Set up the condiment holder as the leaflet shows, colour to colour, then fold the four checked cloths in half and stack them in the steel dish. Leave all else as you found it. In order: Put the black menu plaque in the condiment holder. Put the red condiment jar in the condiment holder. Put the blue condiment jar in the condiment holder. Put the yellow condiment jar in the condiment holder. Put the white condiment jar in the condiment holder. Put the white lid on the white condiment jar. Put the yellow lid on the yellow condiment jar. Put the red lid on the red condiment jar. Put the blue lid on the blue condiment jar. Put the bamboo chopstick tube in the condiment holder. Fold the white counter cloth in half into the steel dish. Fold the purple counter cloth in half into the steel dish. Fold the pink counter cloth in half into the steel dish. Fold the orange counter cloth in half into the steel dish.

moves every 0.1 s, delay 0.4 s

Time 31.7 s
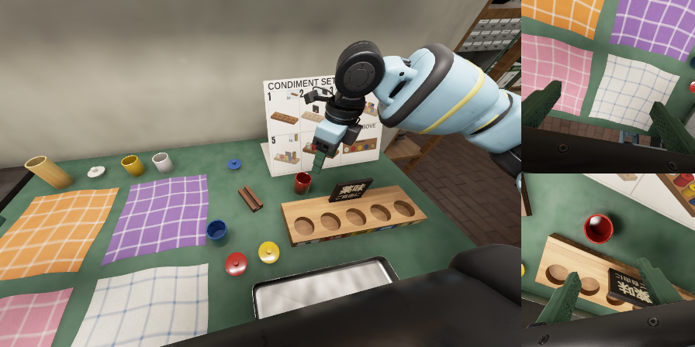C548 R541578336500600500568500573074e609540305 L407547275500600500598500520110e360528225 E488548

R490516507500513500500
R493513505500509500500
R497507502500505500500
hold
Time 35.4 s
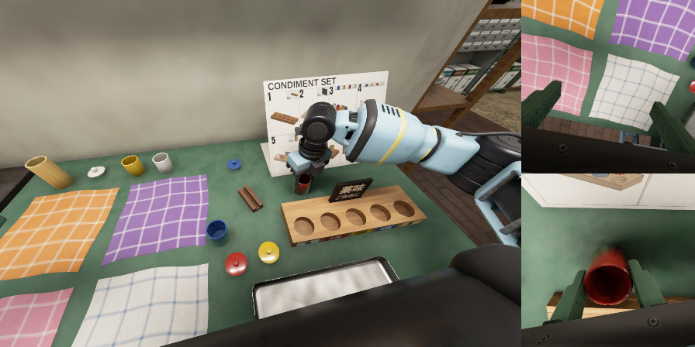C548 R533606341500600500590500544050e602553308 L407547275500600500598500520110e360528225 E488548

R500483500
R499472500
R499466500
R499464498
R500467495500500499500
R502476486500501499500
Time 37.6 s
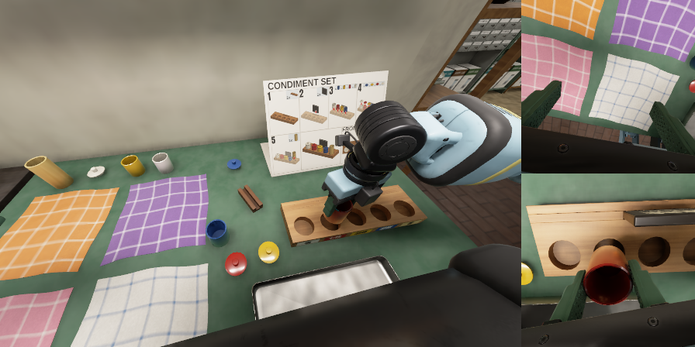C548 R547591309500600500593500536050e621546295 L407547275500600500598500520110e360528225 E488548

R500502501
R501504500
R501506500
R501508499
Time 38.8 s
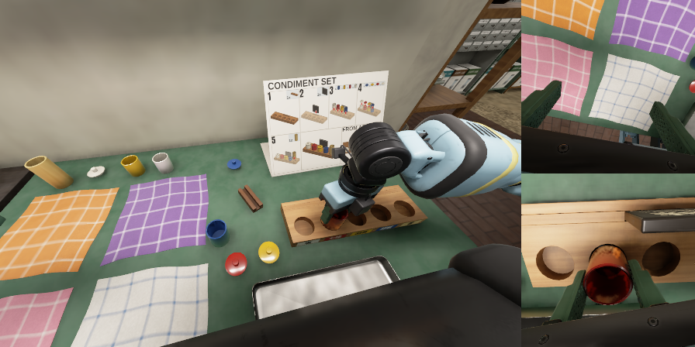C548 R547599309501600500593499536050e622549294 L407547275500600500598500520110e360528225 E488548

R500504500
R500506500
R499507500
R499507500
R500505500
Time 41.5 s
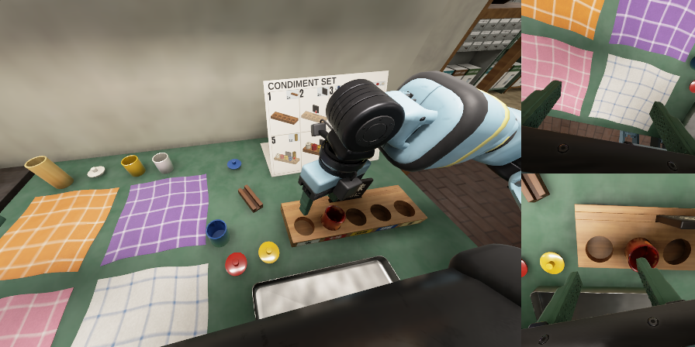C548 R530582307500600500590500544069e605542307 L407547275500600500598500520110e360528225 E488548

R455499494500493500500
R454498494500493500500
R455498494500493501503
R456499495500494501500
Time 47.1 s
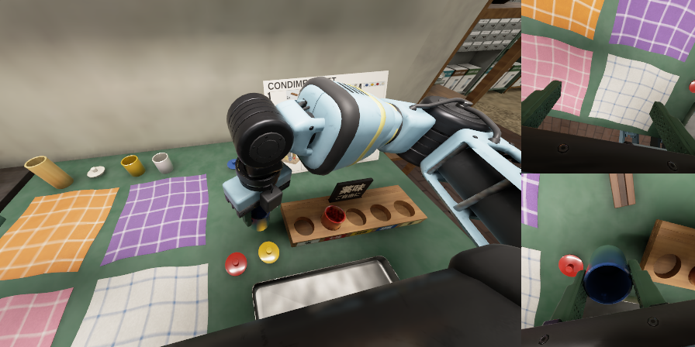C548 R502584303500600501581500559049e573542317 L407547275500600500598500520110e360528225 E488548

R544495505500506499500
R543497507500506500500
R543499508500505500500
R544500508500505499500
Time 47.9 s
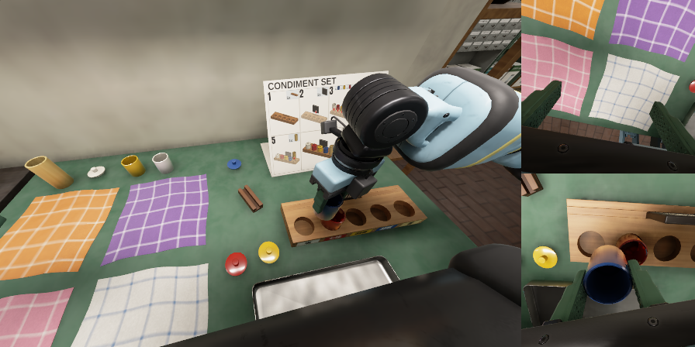C548 R537581306499600500590501545049e612541302 L407547275500600500598500520110e360528225 E488548

R543499508500505500500
R544500509500505499500
R543501509500505499500
R536504507500504500500
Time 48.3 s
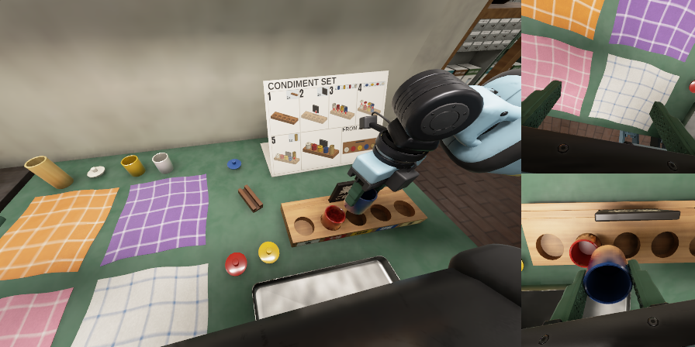C548 R556581310500600500593500538049e628541288 L407547275500600500598500520110e360528225 E488548

R529508505500504500500
R518513504
R508516502
R503519500
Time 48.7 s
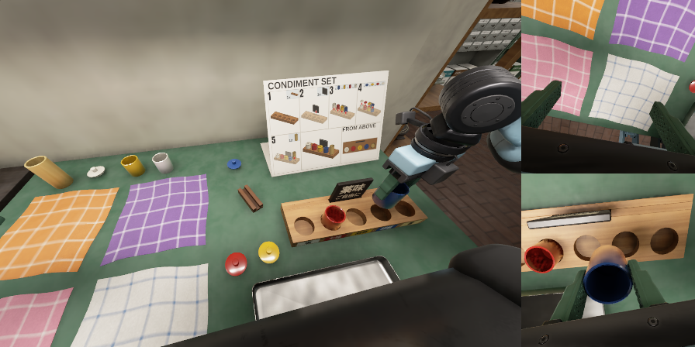C548 R577581314500600500595500530049e638540273 L407546275500600500598500520110e360528225 E488548

R501520500
R500517500
R499512500
R499506500
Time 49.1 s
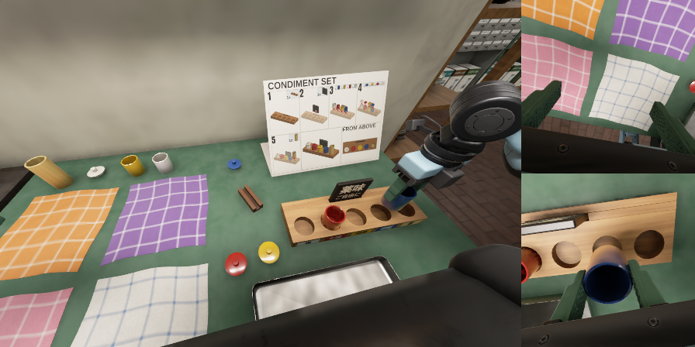C548 R584586315500600500596500527049e641541266 L407546275500600500598500520110e360528225 E488548

hold
R500500500
hold
hold
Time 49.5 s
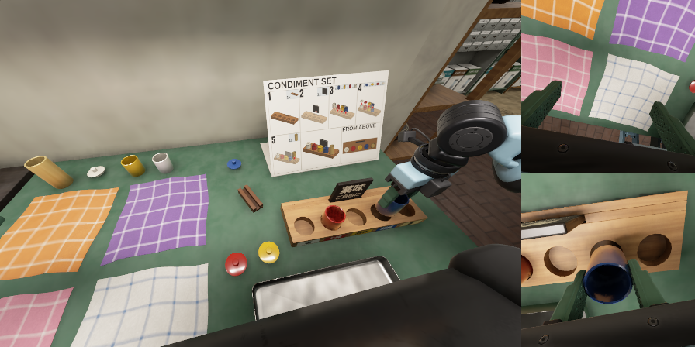C548 R584593315500600500596500527049e642542265 L407546275500600500598500520110e360528225 E488548

R500502500
R499504499
R499506499
R499508499
R500509500
R500508500
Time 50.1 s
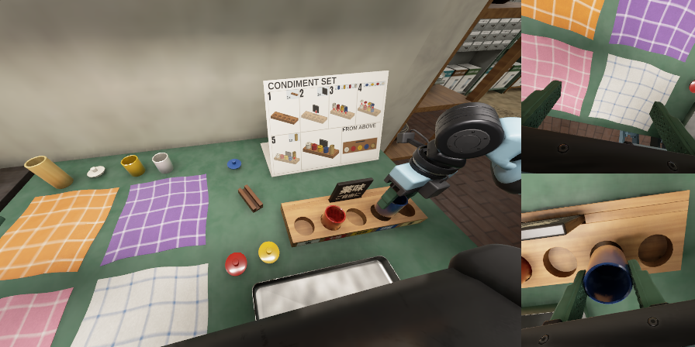C548 R584594315500600500596500527049e642542265 L407546275500600500598500520110e360528225 E488548

R500507500
R500505500
hold
hold
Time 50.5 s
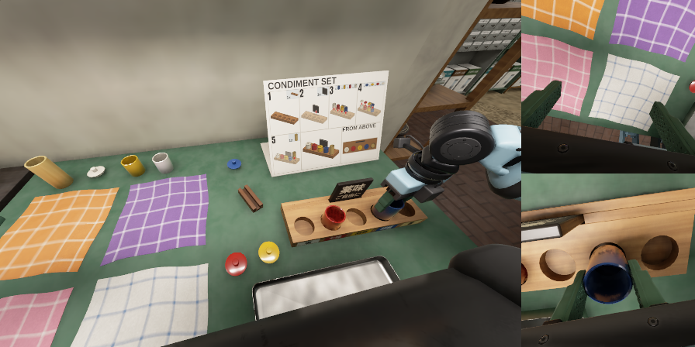C548 R584597315500600500596500527049e642542265 L407546275500600500598500520110e360528225 E488548

hold
R500502500
R500504500
R500506500
R499507500
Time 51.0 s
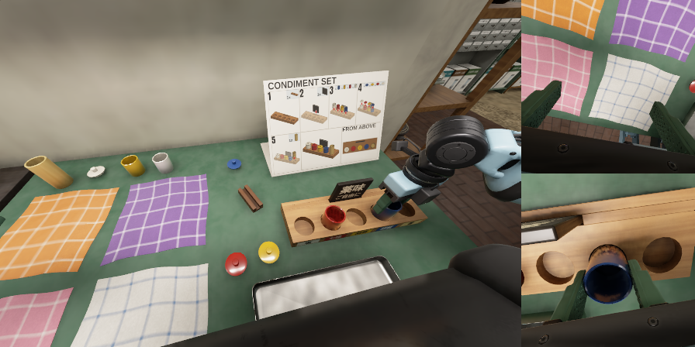C548 R584600315500600500596500527049e642543265 L407546275500600500598500520110e360528225 E488548

R500506500
R500505500
hold
hold
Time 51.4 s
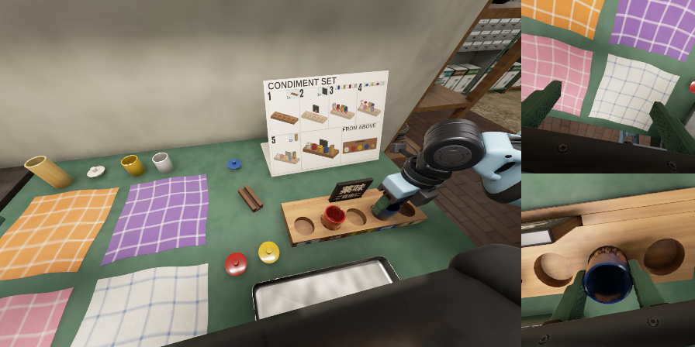C548 R584602315500600500596500527049e642543265 L407546275500600500598500520110e360528225 E488548

hold
R500503500500500499517
hold
hold
hold
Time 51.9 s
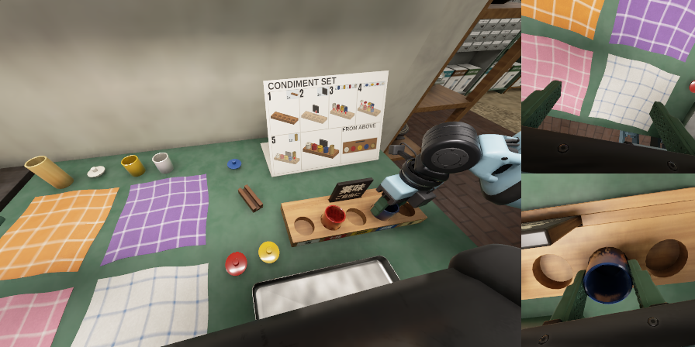C548 R583602315500600500596500527049e642543265 L407547275500600500598500520110e360528225 E488548

hold
R500500500
hold
hold
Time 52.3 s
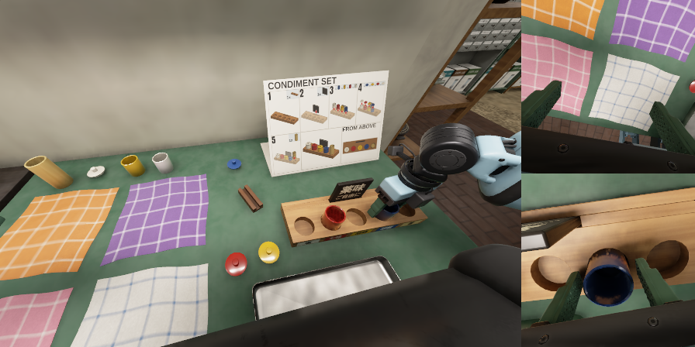C548 R583603315500600500596499527066e642544266 L407546275500600500598500520110e360528225 E488548

R500494500
R500486500
R500477501
R500472501
R501470501
R501470501
R500469501
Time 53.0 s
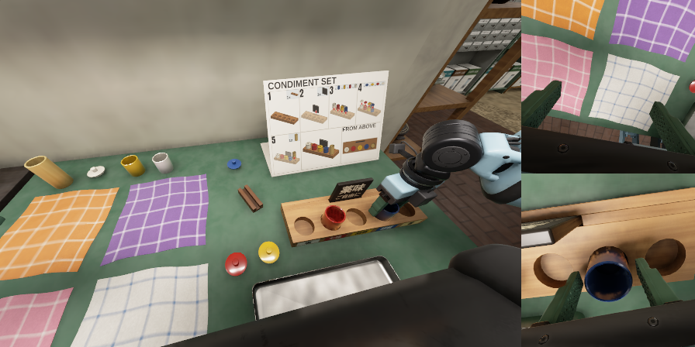C548 R583600315500600500596499527066e642543265 L407546275500600500598500520110e360528225 E488548

R499470500
R500476500
R500483501
R500491501
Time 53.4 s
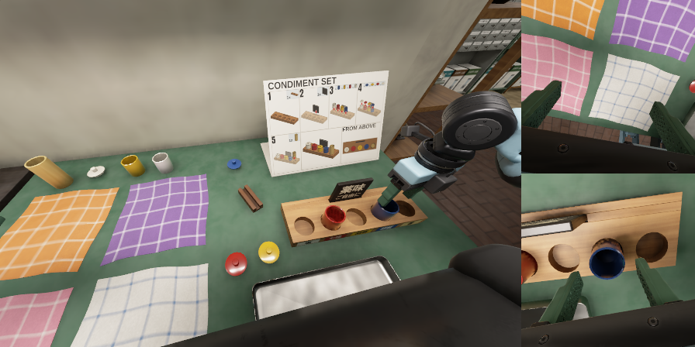C548 R584588315500600500596500527066e641541266 L407546275500600500598500520110e360528225 E488548

hold
hold
hold
B500498498
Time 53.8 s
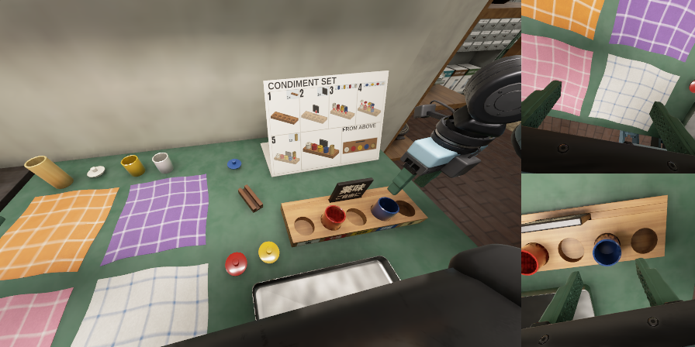C548 R584577315500600500596500527066e641540268 L407546275500600500598500520110e360528225 E488548

B501491492
B501483484
B502476478
B502473477
B502476479
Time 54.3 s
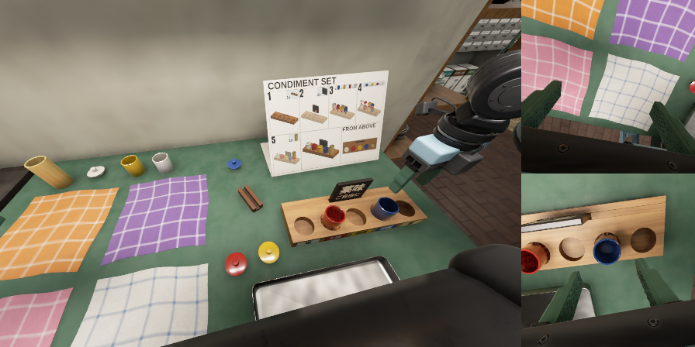C548 R584576315500600500596500527066e641540268 L407547275500600500598500520110e360528225 E488548

B501483485
B500493493
R498499499
hold
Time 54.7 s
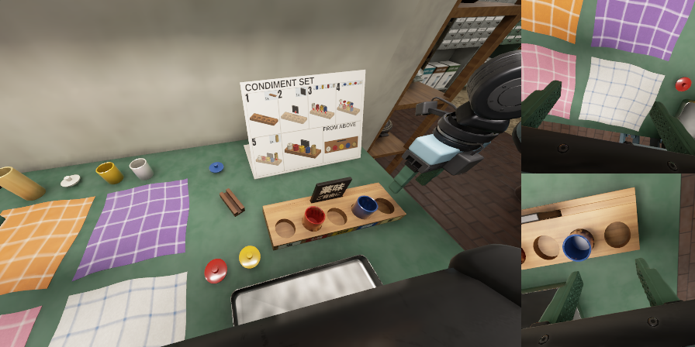C548 R583577315500600500596500527066e640540268 L407546275500600500598500520110e360528225 E488548

hold
hold
hold
hold
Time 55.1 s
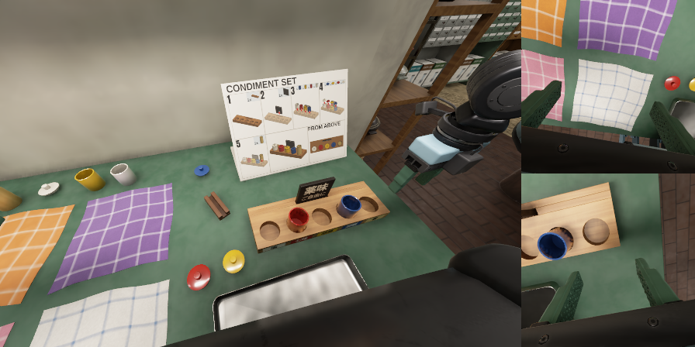C548 R583577315500600500596500528066e640540268 L407546275500600500598500520110e359527225 E488548

hold
L495504507501499500500
L490509516503499501494
L484515525504498502500
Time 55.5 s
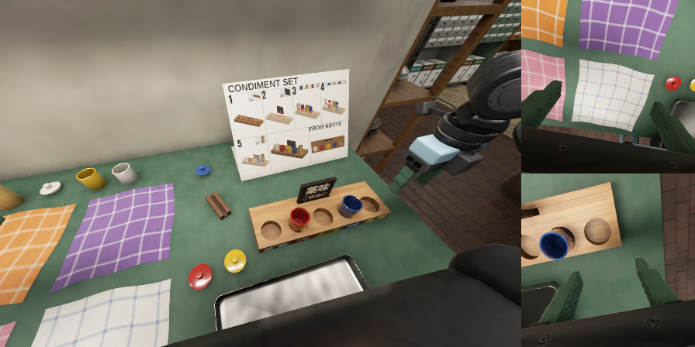C548 R583577315500600500596500527066e640540268 L407546275500600500598500520110e360528225 E488548

L479518531506498502497
L478520534507498502500
L477520535507497502496
L477520535506497502500
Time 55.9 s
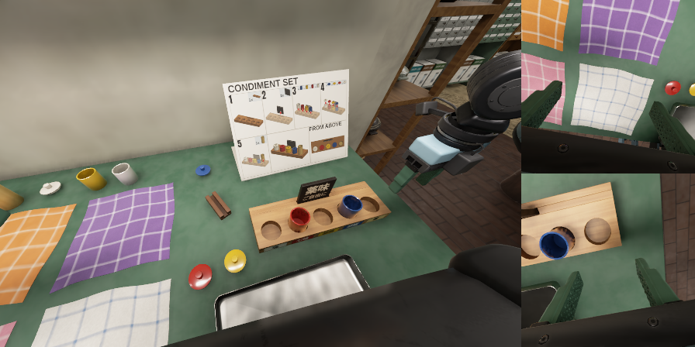C548 R584577315500600500596500527066e641540268 L406548277500600501598500521109e360529225 E488548

L477520535506498502496
L477520535507498502500e500505505
L477519535507497502496e501503506
L477519535507497502500
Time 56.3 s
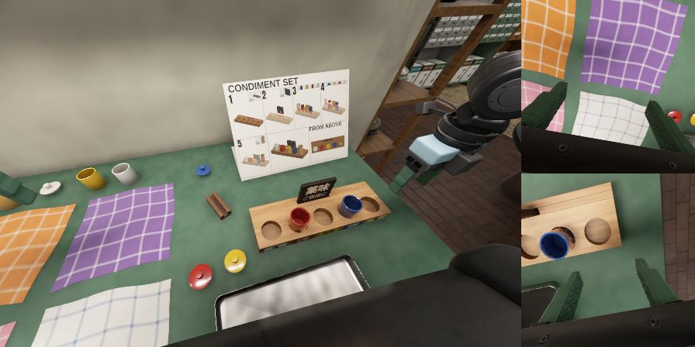C548 R584577315500600500596500527066e641540268 L397555290497600509597501524097e360532226 E488548

L478520535507498502496
L478519535507498502500
L477519535507497502496
L477519535507497502500
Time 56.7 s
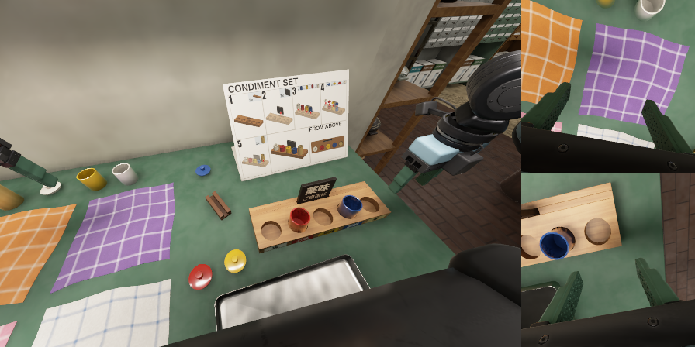C548 R584577315500600500596500527066e641540268 L386565307494598519596501529089e360535229 E488548

L478520535507497502496
L481523534505498502500e506505516
L485524532504499501500
L490521526
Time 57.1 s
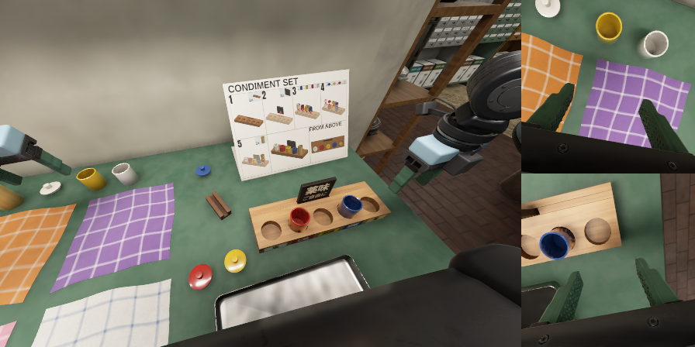C548 R584577315500600500596500527066e641540268 L376573322490596528595500532081e361538234 E488548

L494516518
L497509510
L500503503501500501497
L500500500500500501497
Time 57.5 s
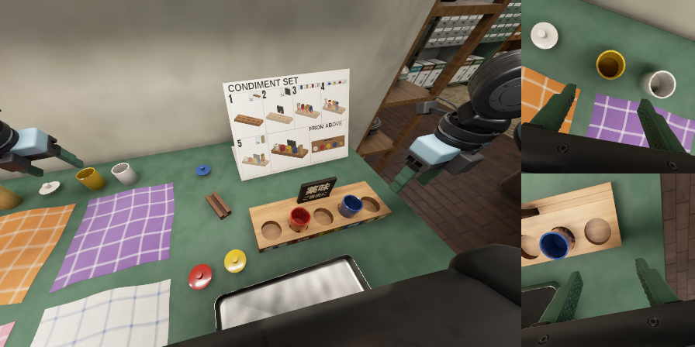C548 R584576315500600500596500527066e641540268 L368581335487593533594500535077e364540241 E488548

hold
hold
hold
L499505502
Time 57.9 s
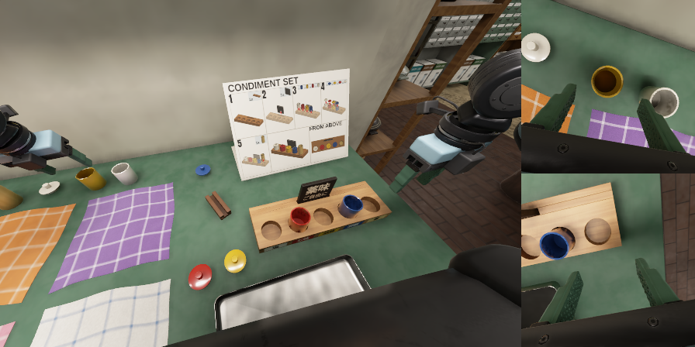C548 R584576315500600500596500527066e641540268 L366587341487593535594500535074e366542245 E488548

L498510504
L497515507
L496518509
L496520509
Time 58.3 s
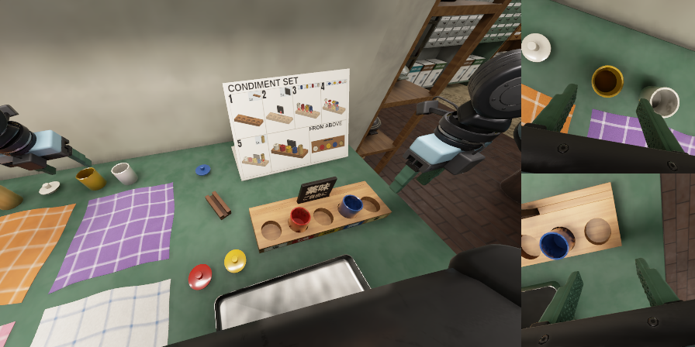C548 R584576315500600500596500527066e641540268 L366587341487593535594500535074e366542245 E488548

L496521508
L497522507
L498522505501500500497
L499518503
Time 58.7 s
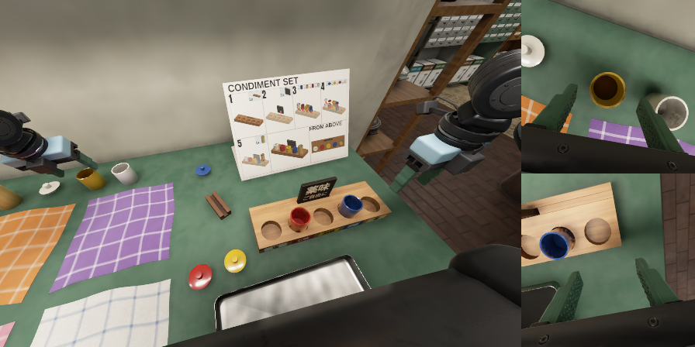C548 R584576315500600500596500527066e641540268 L365594344487593535594500535074e367544248 E488548

L500513502500500500500
L500506501
hold
hold
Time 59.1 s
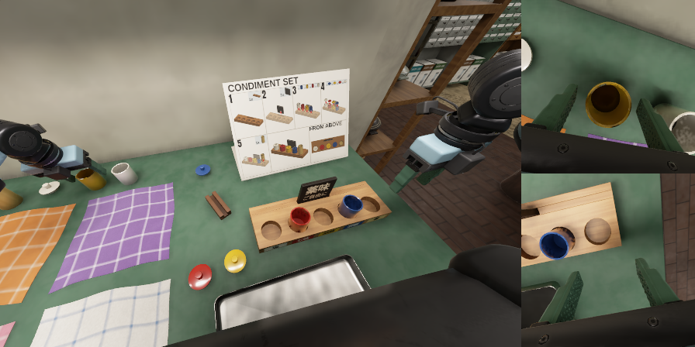C548 R584576315500600500596500527066e641540268 L363603347487593535594500535071e369548250 E488548

L500500500
hold
hold
L500500500500500500496
hold
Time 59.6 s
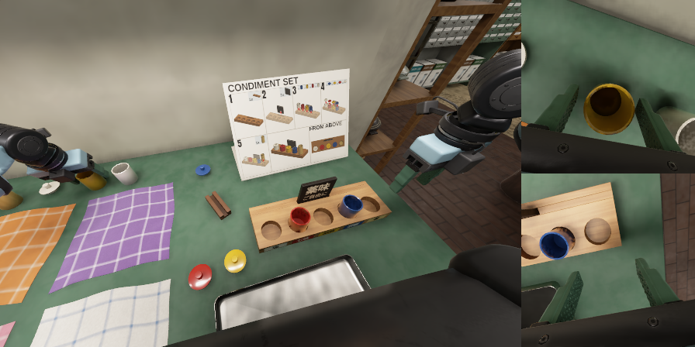C548 R584576315500600500596500527066e641540268 L363605347487593535594500535071e370550251 E488548

L500500500500500500496
hold
L500500500500500500496
hold
L500500500500500500496
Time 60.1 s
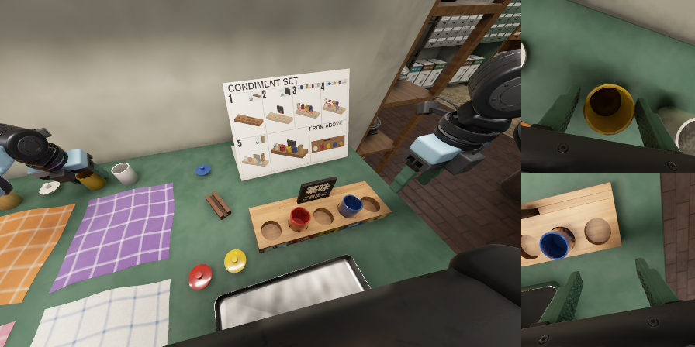C548 R584576315500600500596500527066e641540268 L363605347487593535594500535063e370550251 E488548

hold
L500500500500500500496
hold
L500500500500500500496
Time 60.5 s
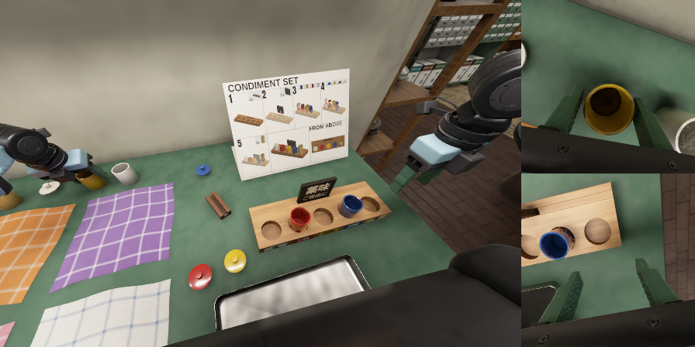C548 R584576315500600500596500527066e641540268 L363605347487593535594500535055e370550251 E488548

hold
L500500500500500500496
hold
hold
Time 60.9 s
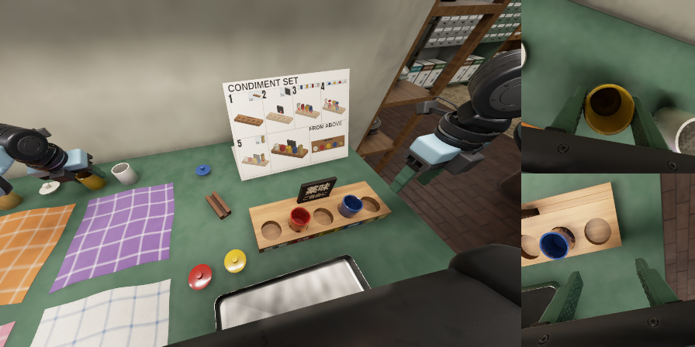C548 R584576315500600500596500527066e641540268 L363605347487593535594500535051e370550251 E488548

hold
L500490499
L501478498e497487496
L502465496
L504459494
L513464492500502500500
L523473491500505500500
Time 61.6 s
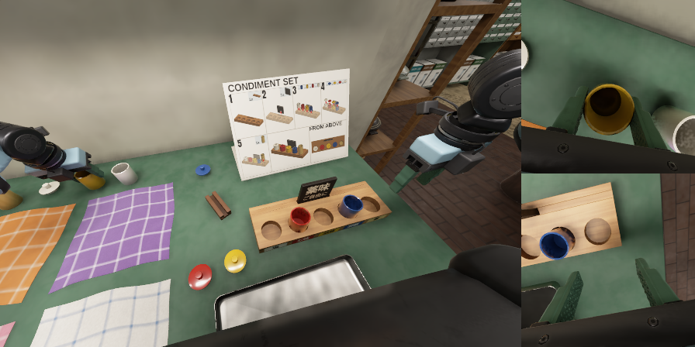C548 R584576315500600500596500527066e641540268 L363603347487593535594500535049e370550251 E488548

L535485489499508500500
L543494488500510499500
L547498487500511499500
L547499486500512500500e499498498
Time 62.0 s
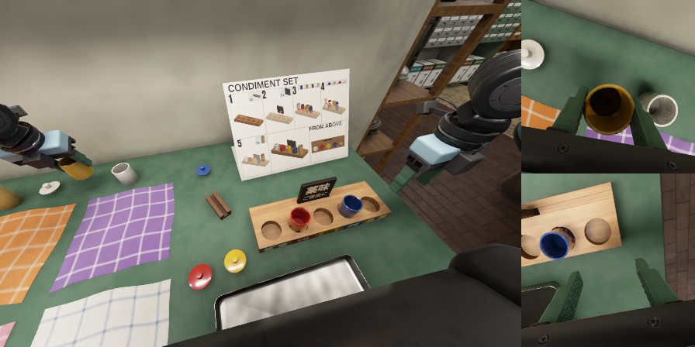C548 R584576315500600500596500527066e641540268 L368588344487593536594500533049e368543248 E488548

L547498486500512500500e500496500
L547498486500511499500e501498502
L547499486499511499500e502500504
L547498486499511500500e504499508
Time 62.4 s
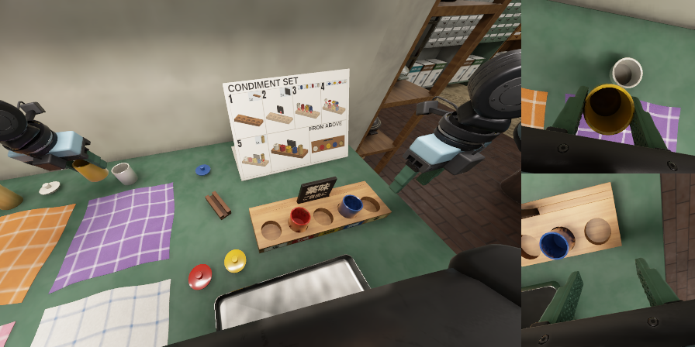C548 R584576315500600500596500527066e641540268 L386585339493593537598500519049e366543246 E488548

L547498487500511500500e506499511
L548498487500511500500e505500510
L547498486500511499500e507499512
L547499486500511499500
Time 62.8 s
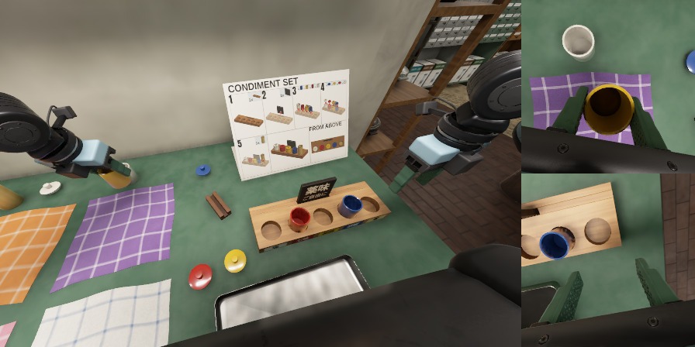C548 R584577315500600500596500527066e641540268 L406584333499593537600500502049e366542246 E488548

L547498486500511500500
L547498486500511500500
L547498486500512500500
L547498486499512500500e516498522
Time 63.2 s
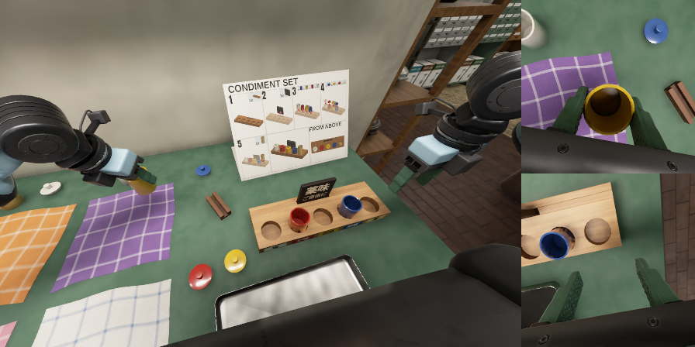C548 R584577316500600500596500527066e641540268 L427584327505593537599500486049e369542251 E488548

L547498486499511500500e518497523
L547498486500511500500e520498523
L547498486500511499500e523497523
L547498486500511499500
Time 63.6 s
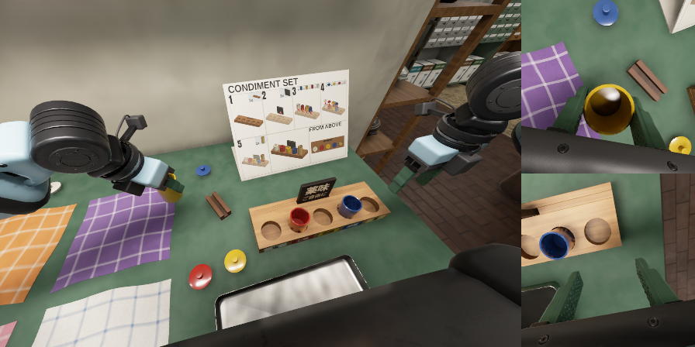C548 R584577315500600500596500527066e641540268 L447583321511593536595500469049e375542259 E488548

L546498486500511500500
L547498485500511500500
L547498486500511500500
L547498487500511500500e535496521
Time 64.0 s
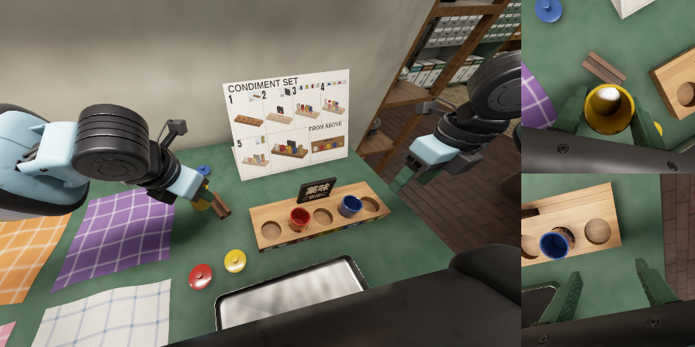C548 R584576315500600500596500527066e641540268 L467582315517593533589500454049e384541270 E488548

L547498490500510499500e537495519
L547498494500509499500
L547500500500507500500
L547500506500505500500
